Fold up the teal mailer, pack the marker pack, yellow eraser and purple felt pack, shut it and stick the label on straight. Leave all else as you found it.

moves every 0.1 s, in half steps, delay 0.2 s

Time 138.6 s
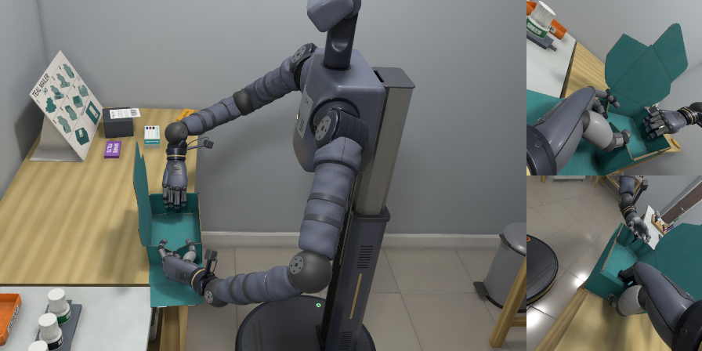C533 R447757600500600500511500401005t515542622i521560624m504562623r487563621l472578609e491705683 L451753543486509599599500514031t525485622i527422625m505456575r490460566l479461560e534701467

R498522492
R498528489
R498528489l501498500
R501532488t503522489i499490496m501498500
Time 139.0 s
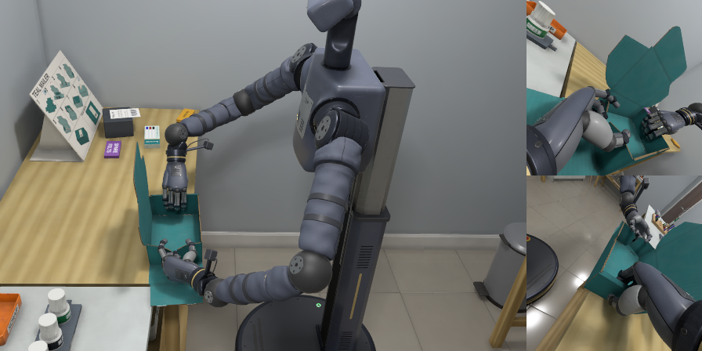C533 R447759600500600500511500401005t515542622i521560624m504562623r487562621l472576609e492706682 L451753543486509599599500514032t525486623i527422625m505456575r490460566l479461560e533701467

R501538488
R500536490l500499500 L502534494
Ri500491497l500499500
R500514490
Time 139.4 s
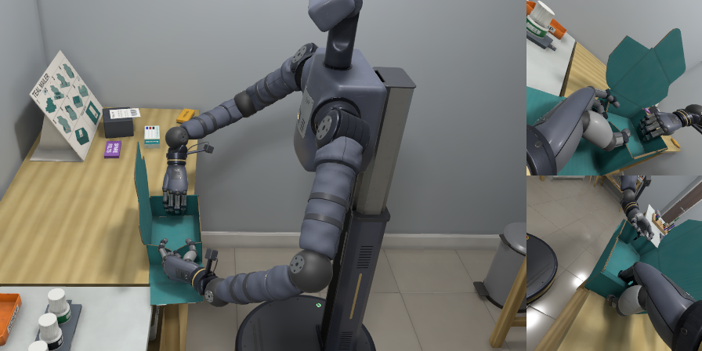C533 R447762600499600500510500401004t515541622i520559623m504561623r487561621l473574609e492707681 L451753543486509599599500514031t525484622i527421625m505456575r490460566l479461560e533701467

R500506490l500498500
R500506490
R500506490
Rl500498500
